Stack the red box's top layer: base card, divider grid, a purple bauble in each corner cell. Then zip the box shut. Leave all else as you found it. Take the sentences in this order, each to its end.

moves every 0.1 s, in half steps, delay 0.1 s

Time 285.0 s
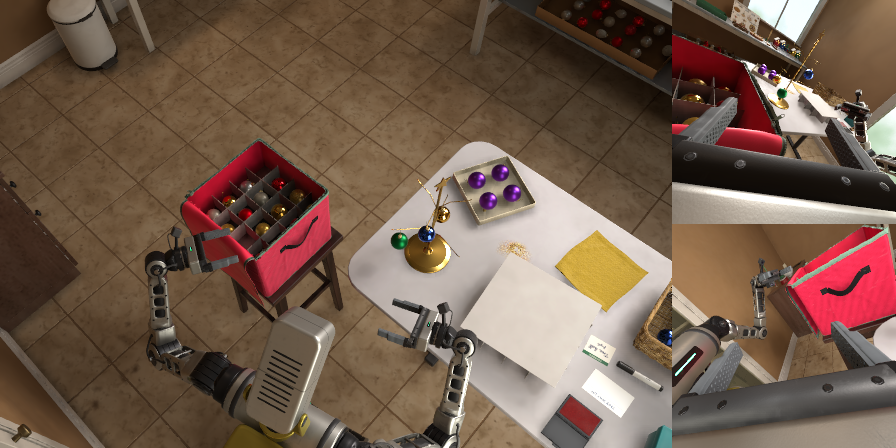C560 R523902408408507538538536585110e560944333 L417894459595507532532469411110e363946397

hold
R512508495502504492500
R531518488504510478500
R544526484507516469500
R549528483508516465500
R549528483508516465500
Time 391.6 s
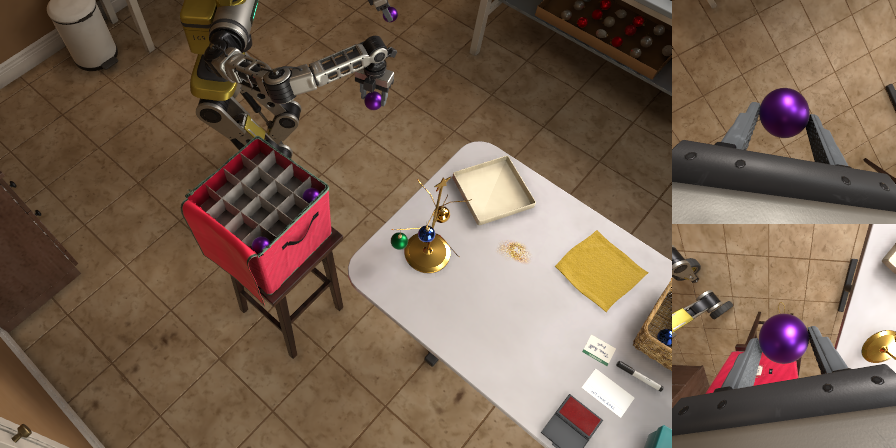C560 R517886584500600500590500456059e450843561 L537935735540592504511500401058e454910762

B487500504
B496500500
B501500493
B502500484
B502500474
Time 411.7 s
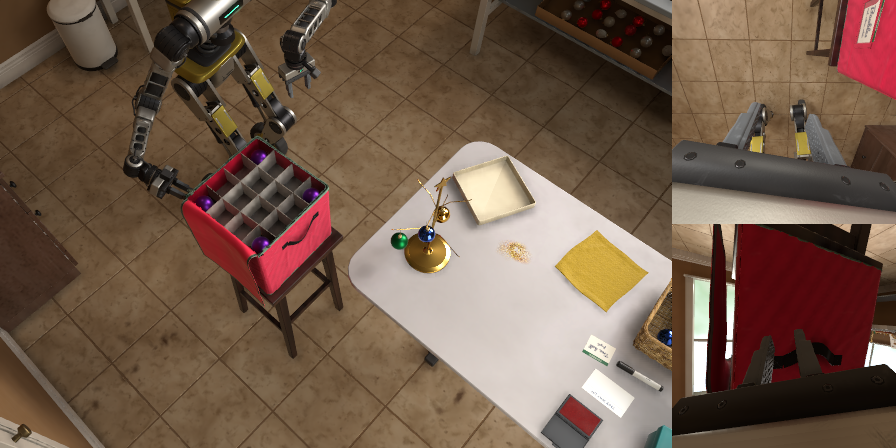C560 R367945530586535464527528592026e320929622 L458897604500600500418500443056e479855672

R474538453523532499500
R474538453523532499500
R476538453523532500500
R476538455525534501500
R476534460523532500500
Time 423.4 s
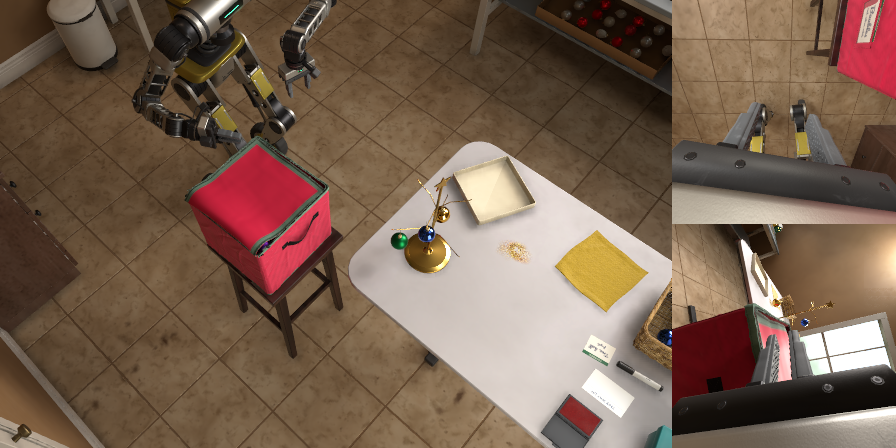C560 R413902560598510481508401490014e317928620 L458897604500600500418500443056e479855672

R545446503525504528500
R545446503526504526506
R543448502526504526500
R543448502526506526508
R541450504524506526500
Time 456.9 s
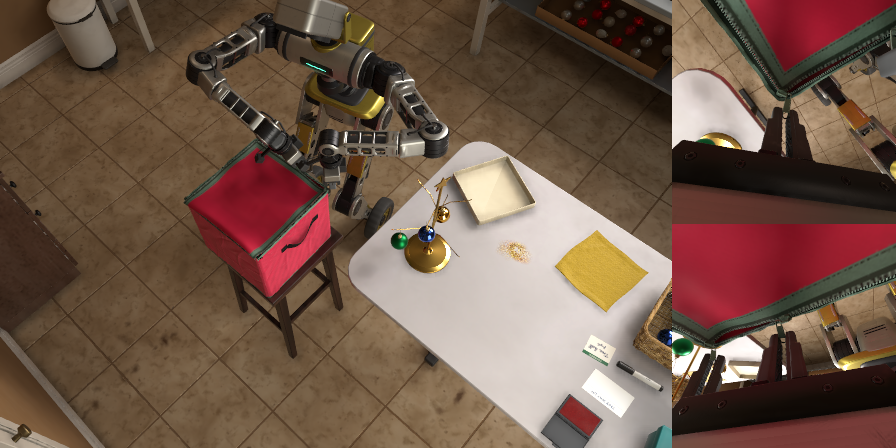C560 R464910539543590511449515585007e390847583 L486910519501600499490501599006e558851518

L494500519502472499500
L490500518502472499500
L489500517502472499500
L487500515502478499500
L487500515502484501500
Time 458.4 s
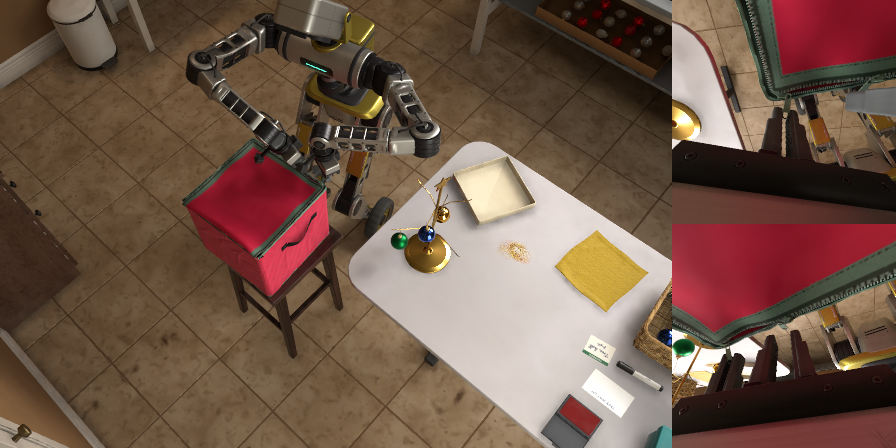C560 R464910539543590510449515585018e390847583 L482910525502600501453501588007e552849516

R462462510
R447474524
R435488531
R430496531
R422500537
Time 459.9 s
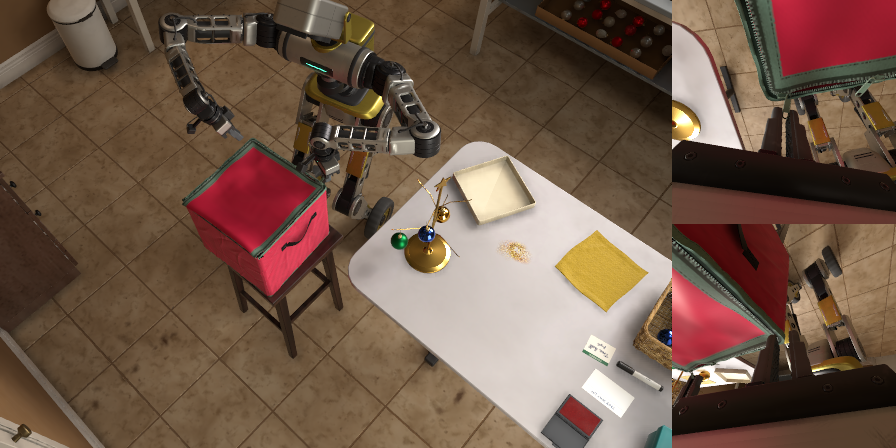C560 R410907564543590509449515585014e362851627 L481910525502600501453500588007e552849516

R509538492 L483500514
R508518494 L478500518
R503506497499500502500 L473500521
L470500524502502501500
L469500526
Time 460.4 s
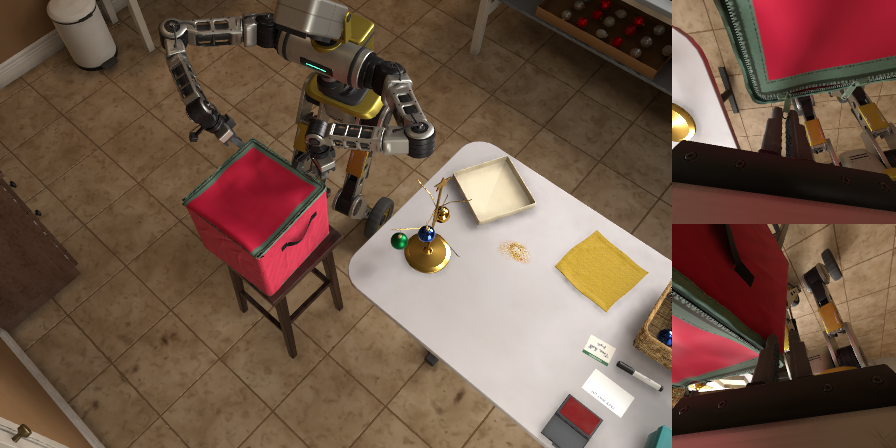C560 R410915564543590510449515585013e362854625 L477910528502600501453500588007e547848515

L469500526
L469500526e463488497
L469498526
L472498525
L475498522
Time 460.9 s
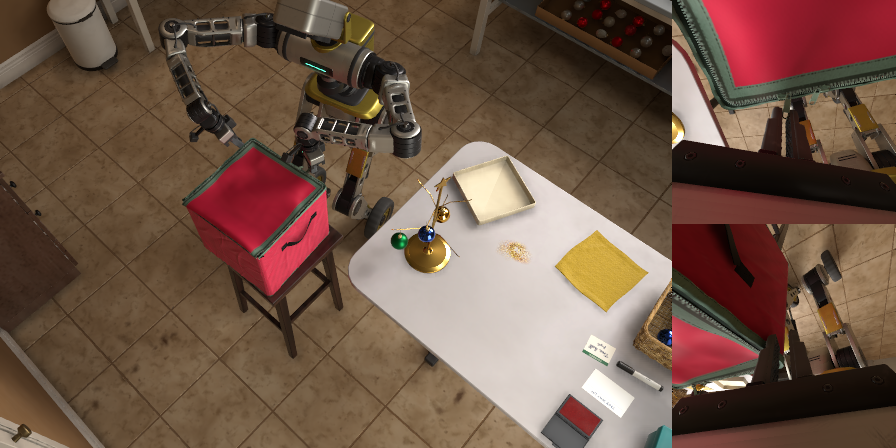C560 R410915564542590510449514585013e362853624 L469910534502600501454500589007e537845514

L477498520
L480498517
L485498514
L488498511
L488498511
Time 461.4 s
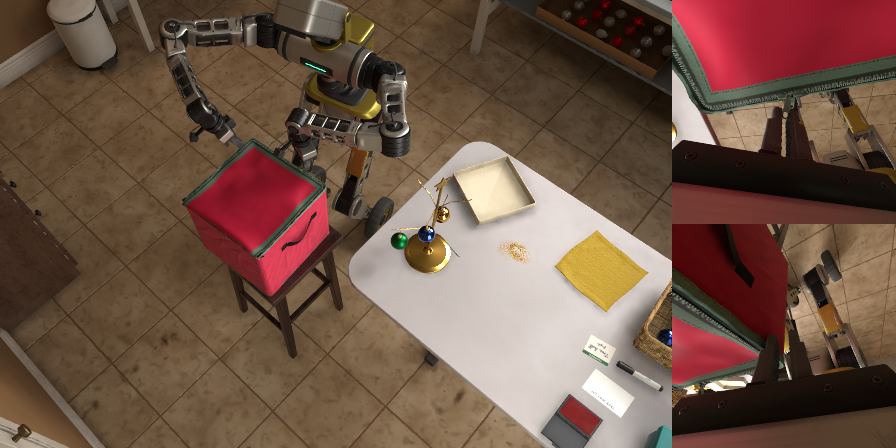C560 R410915564542590510449514585013e362853624 L464910538502600501454500589007e530845514

hold
hold
hold
hold
L499498502502500501511
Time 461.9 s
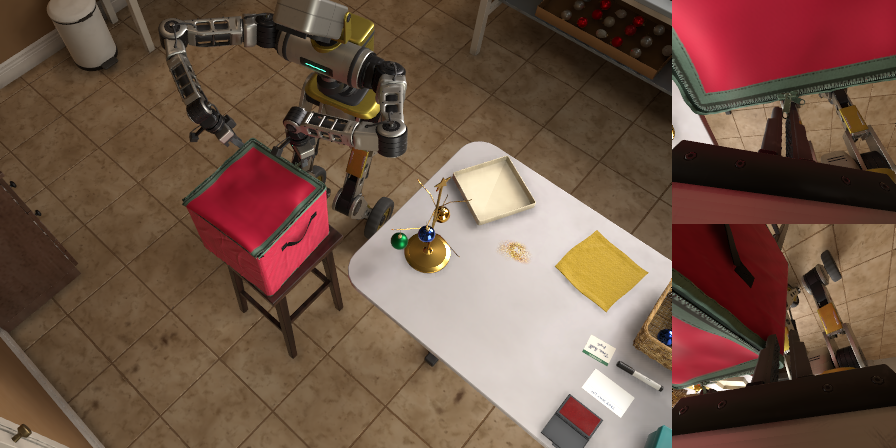C560 R410915564542590510449514585013e362853624 L463910540502600501454500589007e529845514

hold
L500500500
hold
R500498500 L500496500
R494490507 L500476500
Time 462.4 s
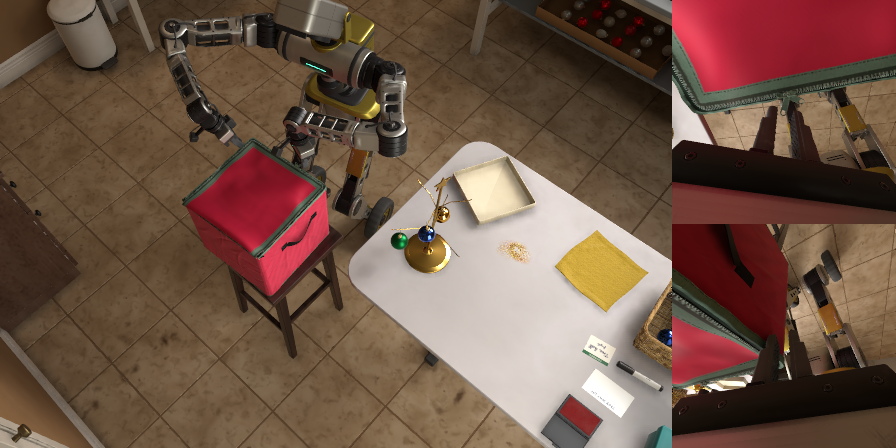C560 R410915564542590510449514585014e362853624 L463909540502600502454499589018e529845514

R488474513500500500514 L500452500500500500508
R487448517 L511436499
R490426518500500500521 L525430499498500499517
R494414519 L544424500
R497418518e504470522 L551428503
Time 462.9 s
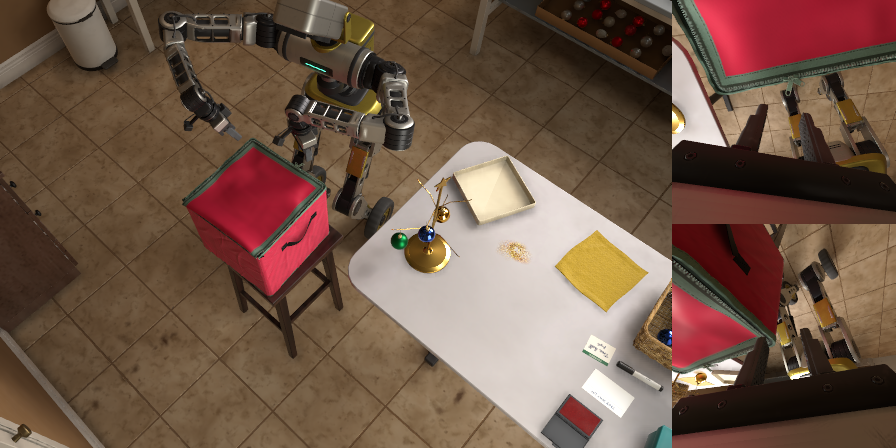C560 R408903567542590510449515585040e361851629 L466895540502600501454500589040e532840515

R497448512e505476512 L535456500
L515484500
hold
hold
R502500501
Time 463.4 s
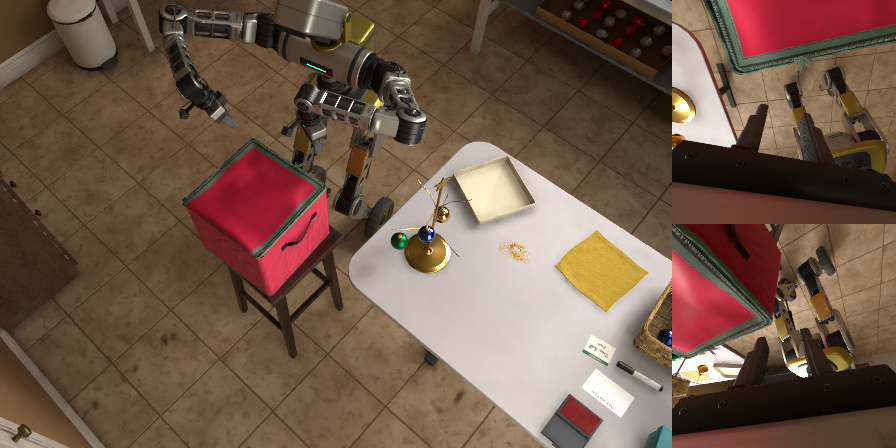C560 R407894569542590510449515585040e362846632 L472887540502600501454500589040e540836517

hold
hold
R501500498
hold
hold
hold
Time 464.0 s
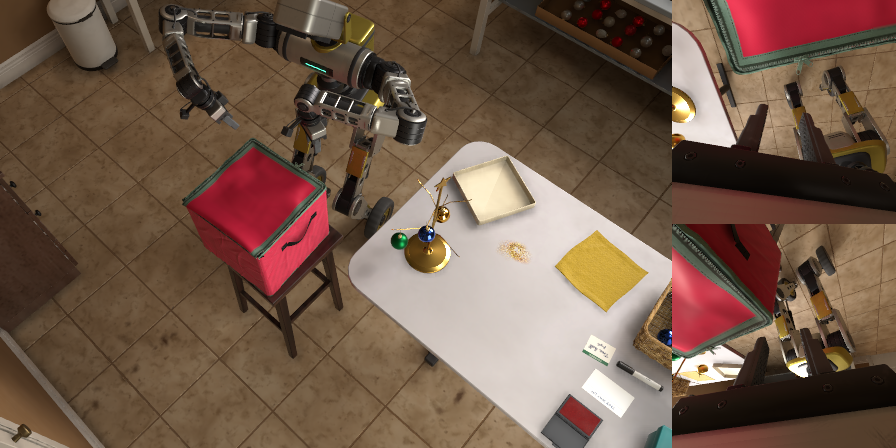C560 R407894569542590510449514585040e362846632 L472887540502600501454500589040e540836517

hold
hold
hold
hold
hold
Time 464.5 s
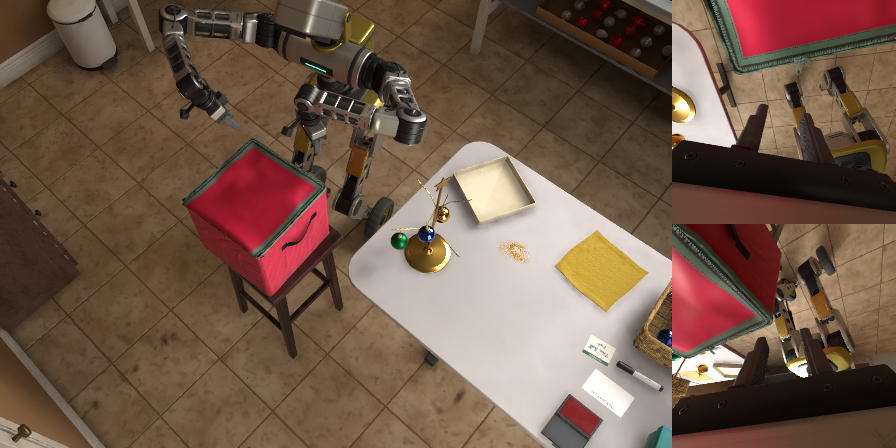C560 R407894569542590510449514585040e362846632 L472887540502600501454500589040e540836517

hold
hold
hold
hold
hold
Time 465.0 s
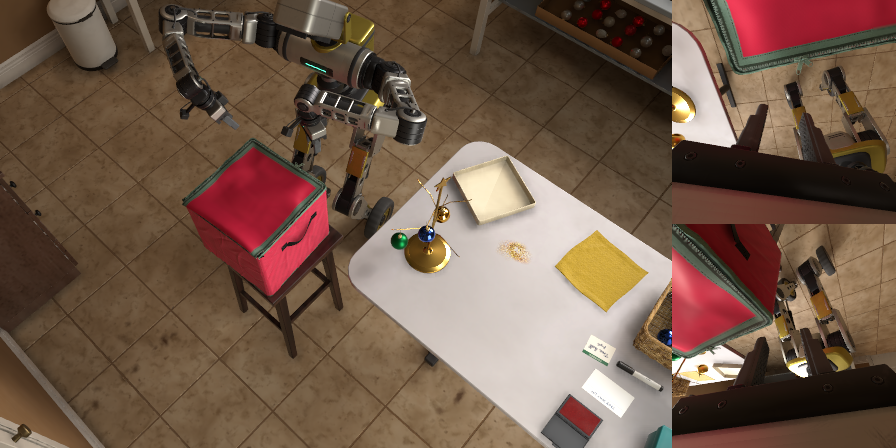C560 R407894569542590510449514585040e362846632 L472887540502600501454500589040e540836517

done
